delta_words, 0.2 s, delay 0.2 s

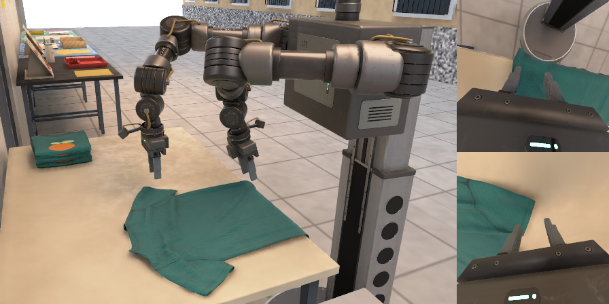R -221 520 1160, 2 100 1, -42 0 91, 46. L 71 523 1164, 25 96 12, 42 0 -91, 46. Base. Camera 583, 0 36 93, 100 -1 0

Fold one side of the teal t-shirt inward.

R left 24 down 5 near 9 tipleft 1 L left 11 down 1 away 34 tipaway 0 B500500500
